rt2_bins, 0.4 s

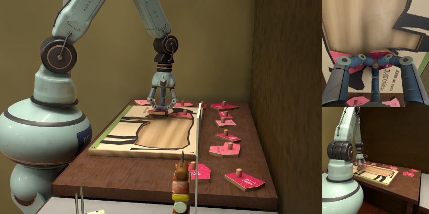R 318 158 45, -4 -9 -99, -92 40 0, 8, tips 0 -12 132, 11 6 132, -11 6 132. Base. Camera 524 -1312 424, -14 96 -24, 99 14 0

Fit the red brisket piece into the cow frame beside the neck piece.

0 127 127 125 130 128 128 255 128 128 128 128 128 128 128 128 128 128 128 128
